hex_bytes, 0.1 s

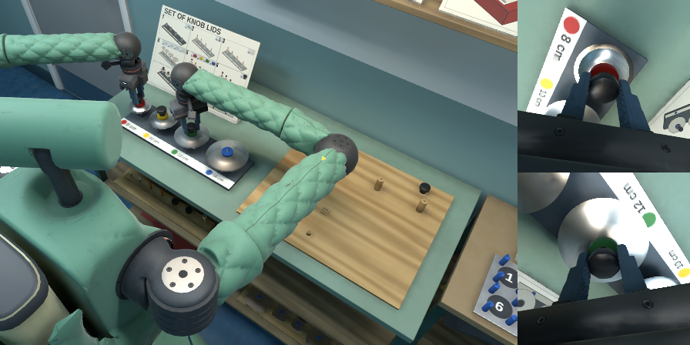R -184 1032 1035, 0 100 0, -89 0 -46, 32. L -381 1028 1172, 0 100 0, 30 0 96, 32. Base. Camera 1124, 3 77 64, 100 -4 0

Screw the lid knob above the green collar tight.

8008008007FC806AA1FFF8008008008057FCA99FFF800800800
